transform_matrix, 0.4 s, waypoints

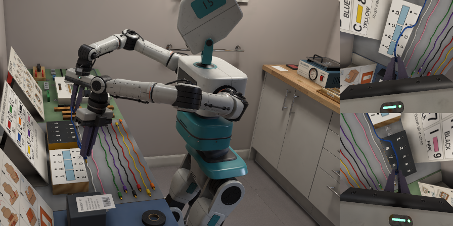R 578 -215 143, 20 -2 -98, 85 -50 19, 11. L 586 194 143, 20 2 -98, -86 -47 -19, 10. Base. Camera 768 1420 840, -34 -86 -39, -94 33 10
right matrix: 0.490 0.848 0.200 0.578 0.868 -0.496 -0.024 -0.215 0.079 0.185 -0.979 0.143; gripper: 0.011
left matrix: 0.464 -0.862 0.203 0.586 -0.883 -0.469 0.023 0.194 0.075 -0.190 -0.979 0.143; gripper: 0.010
base: 0.000 0.000 0.000

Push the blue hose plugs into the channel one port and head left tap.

right matrix: 0.562 0.752 0.345 0.627 0.744 -0.641 0.186 -0.153 0.361 0.152 -0.920 0.136; gripper: 0.000
left matrix: 0.544 -0.767 0.341 0.640 -0.757 -0.624 -0.194 0.161 0.361 -0.152 -0.920 0.133; gripper: 0.000
